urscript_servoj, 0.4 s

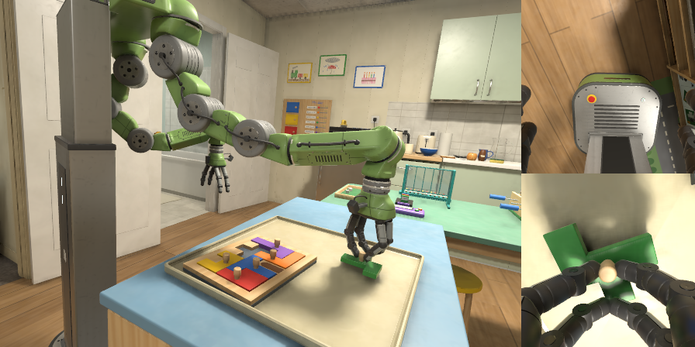R joints 62 32 28 38 139 121 -11, 341 -696 48, 0 0 -100, 5 100 0, 9, tips 19 -13 146, 18 13 146, -18 6 146, -18 -4 146. L joints -26 -33 69 73 126 141 -119, 385 51 47, 0 0 -100, 0 -100 0, 126, tips 18 74 147, 18 -74 147, -18 -74 147, -18 74 147. Torso joints 663. Base. Camera -288 -1004 331, 65 74 -17, 75 -65 7
servoj([1.0899, 0.5625, 0.4881, 0.6607, 2.4189, 2.1136, -0.1916]) # right
rq_move(236) # right
set_thumb([0.019, -0.013, 0.146]) # right
set_index([0.018, 0.013, 0.146]) # right
set_middle([-0.018, 0.006, 0.146]) # right
set_ring([-0.018, -0.004, 0.146]) # right
servoj([-0.4463, -0.5740, 1.2004, 1.2794, 2.1931, 2.4535, -2.0733]) # left
rq_move(0) # left
set_thumb([0.018, 0.074, 0.147]) # left
set_index([0.018, -0.074, 0.147]) # left
set_middle([-0.018, -0.074, 0.147]) # left
set_ring([-0.018, 0.074, 0.147]) # left
set_torso([0.663])
set_base([0.000, 0.000, 0.0000])

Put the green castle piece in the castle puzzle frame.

servoj([1.1004, 0.3684, 0.7696, 0.7134, 2.2681, 2.3454, -0.5109]) # right
rq_move(255) # right
set_thumb([0.019, -0.002, 0.141]) # right
set_index([0.018, -0.004, 0.139]) # right
set_middle([-0.018, -0.008, 0.138]) # right
set_ring([-0.018, 0.010, 0.138]) # right
servoj([-0.4457, -0.5756, 1.2009, 1.2809, 2.1934, 2.4534, -2.0737]) # left
set_base([0.000, 0.000, 0.0001])
